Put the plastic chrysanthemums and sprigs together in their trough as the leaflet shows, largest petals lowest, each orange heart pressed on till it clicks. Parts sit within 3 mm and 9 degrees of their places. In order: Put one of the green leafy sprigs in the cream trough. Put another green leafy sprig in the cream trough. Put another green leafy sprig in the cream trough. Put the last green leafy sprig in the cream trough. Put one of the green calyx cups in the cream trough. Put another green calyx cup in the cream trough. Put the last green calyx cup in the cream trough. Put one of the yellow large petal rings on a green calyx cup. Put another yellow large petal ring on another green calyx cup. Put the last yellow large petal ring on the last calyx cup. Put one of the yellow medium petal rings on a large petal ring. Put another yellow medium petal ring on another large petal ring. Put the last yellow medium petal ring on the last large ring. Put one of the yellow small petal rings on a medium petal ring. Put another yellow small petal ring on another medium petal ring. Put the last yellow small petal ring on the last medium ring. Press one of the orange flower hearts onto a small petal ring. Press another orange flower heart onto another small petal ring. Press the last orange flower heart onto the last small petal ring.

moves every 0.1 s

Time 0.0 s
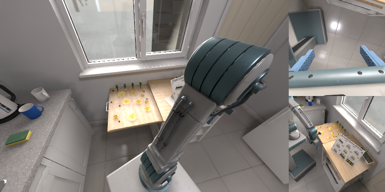C543 R601625338500600499584501554110e537525294 E468544

hold
E505501
E517502
E536505
E559508
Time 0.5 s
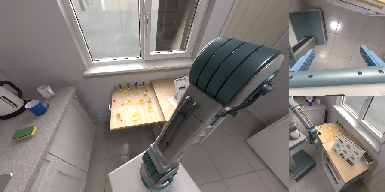C544 R607625333500600500587501549110e540525292 E471544

E583512
E605515
E625518
E643521
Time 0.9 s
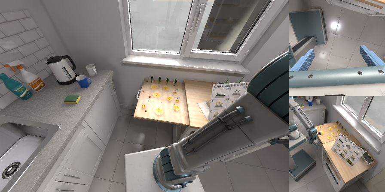C547 R638624285500600500599501511110e560524274 E494547

E658523
E671525
E680526
E687527
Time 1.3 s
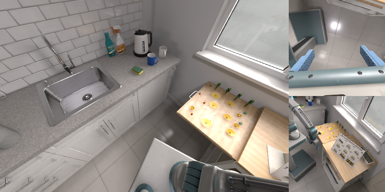C553 R640623188499600500583501445110e573523229 E534553

E690527
E690527
E686526
E679525
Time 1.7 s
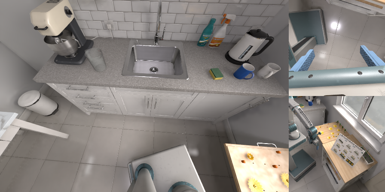C559 R564621105500600500518501402110e547521182 E580560

E668524
E655522
E638520
E620517
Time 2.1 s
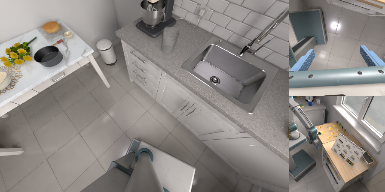C565 R468620098500600501452500412110e503520168 E619565

E599514
E577511
E553508
hold
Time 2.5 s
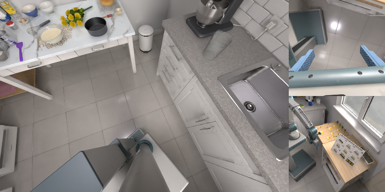C568 R419619121500600501423500436110e478519173 E641568

hold
hold
hold
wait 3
E498499
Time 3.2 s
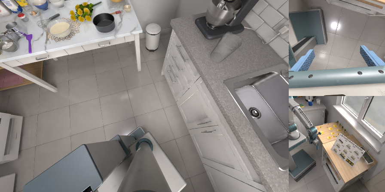C568 R414619125500600501420501440110e475519175 E643569

E487498
E467495
E441491
E415486
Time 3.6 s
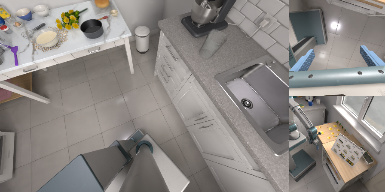C567 R432619113500600501430501428110e485519171 E635567

E390482
E368478
E349475
E334473
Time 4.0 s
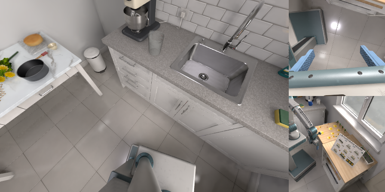C563 R496620093500600501470501405110e517520169 E608563

E324471
E318470
E317470
E320471
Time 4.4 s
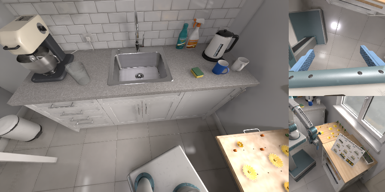C555 R608622135499600500553500415110e564522201 E559555

E329472
E342474
E359477
E380480
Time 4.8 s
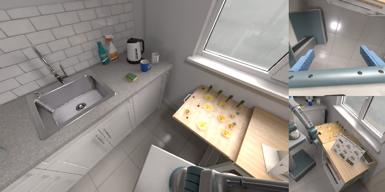C548 R647624220499600500594500466110e572524244 E521549

E404484
E431489
E458493
hold
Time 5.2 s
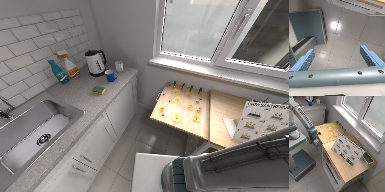C546 R645625261499600500600501494110e566525263 E504546

hold
hold
hold
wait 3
B495500495
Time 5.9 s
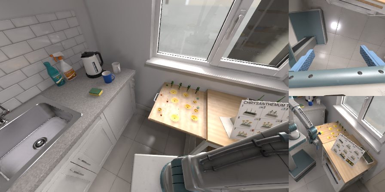C545 R644625264499600500600500496110e566525264 E503546

B487500485
B476501473
B466501461
R500500498 B456502451
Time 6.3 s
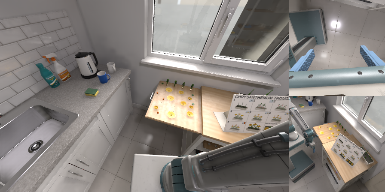C545 R644625264499600499600501496110e566525264 E503546

B448503442
B441504434
B436504430
B432504427
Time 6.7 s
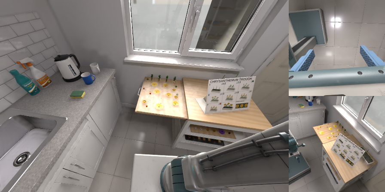C545 R644625263499600500600501496110e566525264 E503546

R500499499 B430505423
B429505421
R499500499 B431505423
B433505428
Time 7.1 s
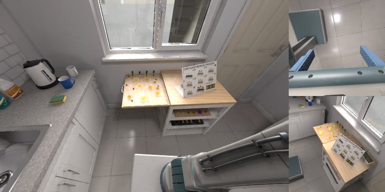C545 R644625263499600500600501496110e566525264 E503546

B438504432
B444504439
B451503447
R500500502 B459502456
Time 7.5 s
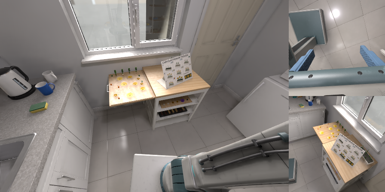C545 R644625263499600500600501496110e566525262 E503546

B469502468
R500500502 B479501478
B490501490
R500500503 B501501495
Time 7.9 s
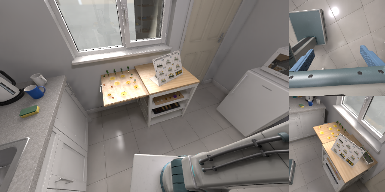C545 R644625264499600500600501496110e566525265 E503546

B511501487
R500500502 B521500472
R500500499 B532499456
B541498444
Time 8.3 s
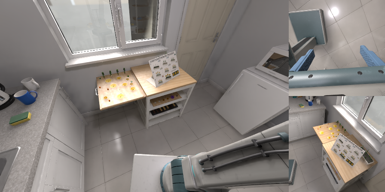C545 R644625264500600500600500496110e566525265 E503546

R500500501 B549497437
B555497430
R500500500 B561496424
R500500500 B565495418
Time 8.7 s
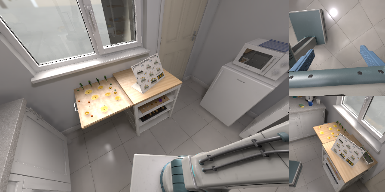C545 R644625264500600500600500496110e566525267 E503546

B568494415
B569494415
B568494418
B565494422
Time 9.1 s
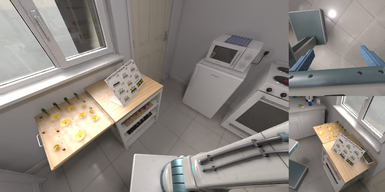C545 R644625263500600500600500496110e566525267 E503546

B561495428
B555495435
B549496444
B541497454
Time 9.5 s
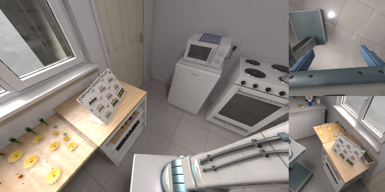C545 R644625263499600500600500496110e566525264 E503546

R500500500 B531498467
B521498477
R500500499 B511498489
R500500500
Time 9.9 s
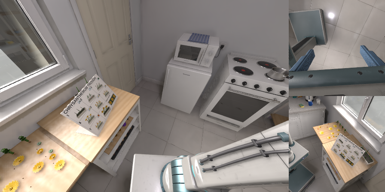C545 R644625263499600500600501496110e566525264 E503546

hold
hold
hold
B500500500
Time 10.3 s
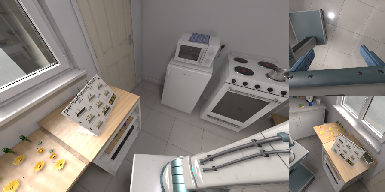C545 R644625264499600500600501496110e566525264 E503546

B501500503
B504500509
B509500518
B514500529
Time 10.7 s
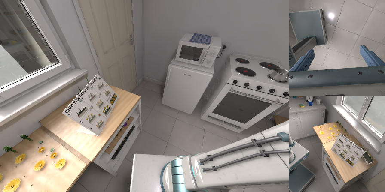C545 R644625264499600500600501496110e566525265 E503546

R500500502 B518501540
B522501549
B526502557
B529502565
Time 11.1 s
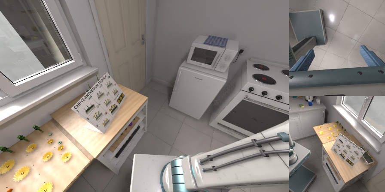C545 R644625264499600500600501496110e566525264 E503546

B532503572
B535503577
B538504581
B540504585
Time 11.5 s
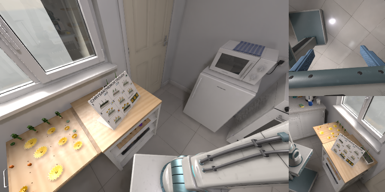C545 R644625264499600500600501496110e566525264 E503546

R499500501 B542504587
B543505587
B543505588
B543505587
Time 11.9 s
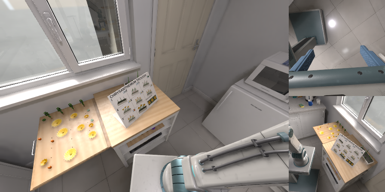C545 R644625264499600500600501496110e565525267 E503546

B542505583
B541504581
B539504577
B538504573
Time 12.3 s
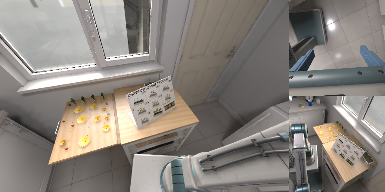C545 R644625264499600500600501496110e566525264 E503546

B536504569
B533503562
B529503555
B525503549
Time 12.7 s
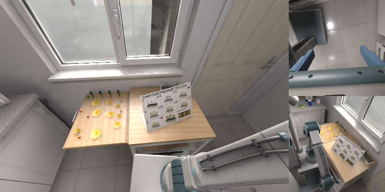C545 R644625264499600500600501496110e566525264 E503546

R500500499 B522502542
B518502533
B513502525
B509502518
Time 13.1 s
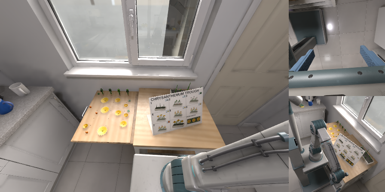C545 R644625264499600500600501496110e566525264 E503546

R500499498 B504502510
hold
hold
hold
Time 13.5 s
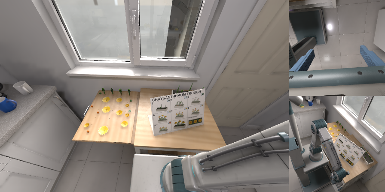C545 R644625264499600500600501496110e566525264 E503546

hold
R500490500 B500500500
R499480500
R495471505
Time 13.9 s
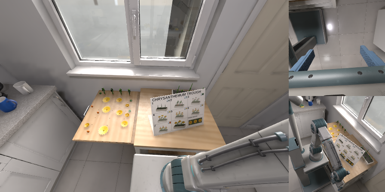C545 R644621264500600500600500496110e564524264 E503546

R489468512501499500500
R478473524502498500500
R467481535503498500460
R459490544504497500460
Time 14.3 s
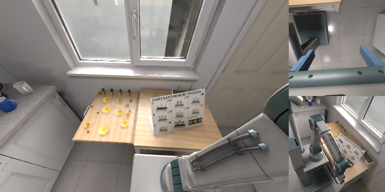C545 R636610273500600502600500498095e551522266 E503546

R456495547504497500460
R455499548504497501478
R454501549505497501500
R454502549505497501500
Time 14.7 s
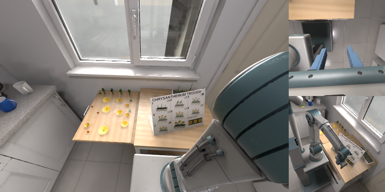C545 R617608293500600508600500502048e535522266 E503546

R454503549504497500500e469504500
R455503549504497500500
R455503549505497501500
R454502549505496501500
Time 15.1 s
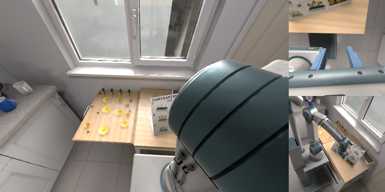C545 R597609313499599513600500507048e524524265 E503546

R454503549505496501500
R455503550505497501500e490502497
R455503549504497501500e494501500
R455503550504497501500e499500501
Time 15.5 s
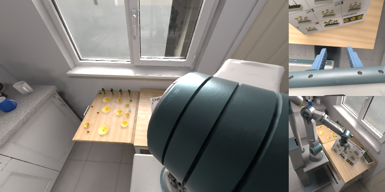C545 R580611331498598518599500511048e519525264 E503546

R454503550505497501500
R455504550505497501500
R455505550505496501500
R455506550505496501500
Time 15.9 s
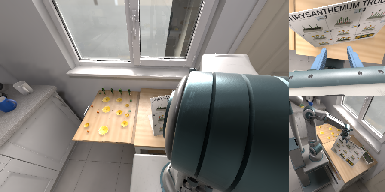C545 R559612354496597524599500516048e523524266 E503546

R456507549504497501500
R460508545504497501500
R464507541504497501500
R464507539504497502500e562503532
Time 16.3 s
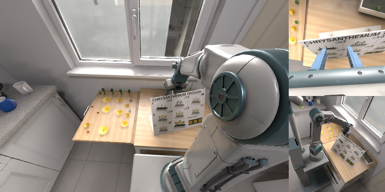C545 R541615371495596529598499520048e541522274 E503546

R461509543505497502500
R457514546505497501500
R455517548505497501500
R455519547505497501500
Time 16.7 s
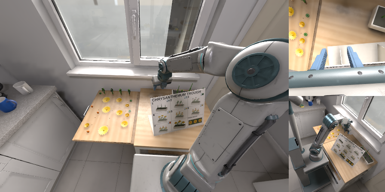C545 R526620387492594533597500524048e558528295 E503546

R456522547505497502500
R456524546504497502500
R457526545504497501500
R458527545505497501500
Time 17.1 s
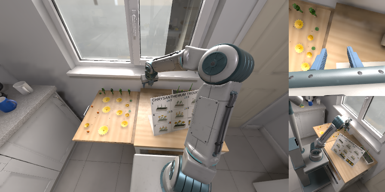C545 R505631408488592538596500529048e555538318 E503546

R458528544505498501500
R458528544504498501500
R457528545504497501500
R457528545505497502500e474544539
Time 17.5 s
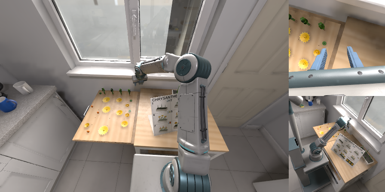C545 R487643426486590542595500532048e544553336 E503546

R458529544505497502500
R459531543504497502500
R461534542504497501500
R466536537504498501500
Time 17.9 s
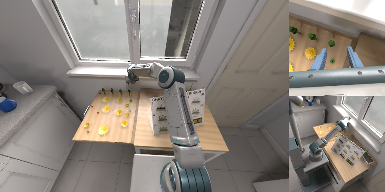C545 R471653441482587545593501536048e531574350 E503546

R475537528504498501500
R485535518
R494529509
R499520504
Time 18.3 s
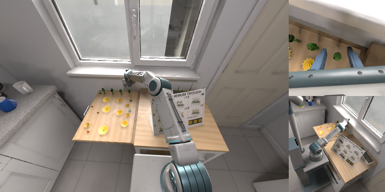C545 R462670451481586548593500538048e522591355 E503546

R501509501
R501503500
hold
hold
hold
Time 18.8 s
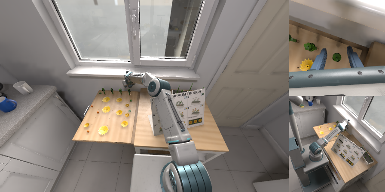C545 R462672451481585548593500537048e522592355 E503546

hold
R501500500
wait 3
R499503496
R499509493
R499516493
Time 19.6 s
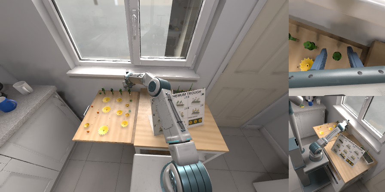C545 R462674450481585548593500537048e522591355 E503546

R499522497
R499526499
R500524500
R500516500
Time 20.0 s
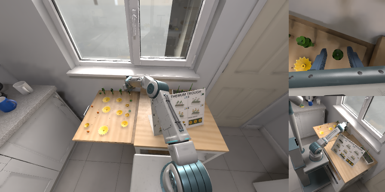C545 R462684449481585548593500538048e521596356 E503546

R501507500
R501502500
hold
R500500500500500500460
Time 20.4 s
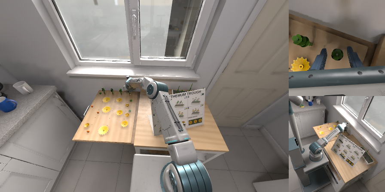C545 R462686449481585548593500537048e520597356 E503546

R500500500500500500460
R500500500500500500470
hold
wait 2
R500491499
